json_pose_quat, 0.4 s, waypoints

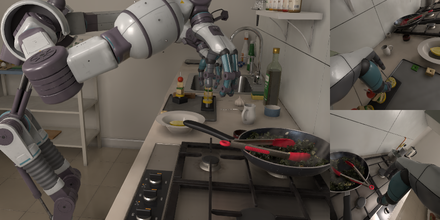R 627 -655 270, -3 -1 -100, 25 -97 1, 76, tips 21 10 153, 30 106 155, 5 106 155. L 779 -60 124, -13 -13 -98, -68 73 -1, 33, tips 21 -21 153, 22 -94 155, 9 -54 92. Base. Camera 355 -1470 480, 14 94 -32, 99 -15 0
{"right": {"position": [0.627, -0.655, 0.270], "rotation": [0.006, 0.992, 0.124, -0.015], "gripper": 0.076, "thumb": [0.021, 0.010, 0.153], "index": [0.030, 0.106, 0.155], "middle": [0.005, 0.106, 0.155]}, "left": {"position": [0.779, -0.060, 0.124], "rotation": [0.082, 0.365, -0.927, 0.035], "gripper": 0.033, "thumb": [0.021, -0.021, 0.153], "index": [0.022, -0.094, 0.155], "middle": [0.009, -0.054, 0.092]}, "base": [0.000, 0.000, 0.000]}

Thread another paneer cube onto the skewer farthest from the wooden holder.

{"right": {"position": [0.628, -0.656, 0.269], "thumb": [0.022, 0.010, 0.153], "index": [0.030, 0.107, 0.155]}, "left": {"position": [0.745, -0.086, 0.154], "rotation": [0.082, 0.421, -0.902, 0.039], "gripper": 0.027, "thumb": [0.021, -0.026, 0.153], "index": [0.022, -0.090, 0.155], "middle": [0.009, -0.054, 0.093]}}
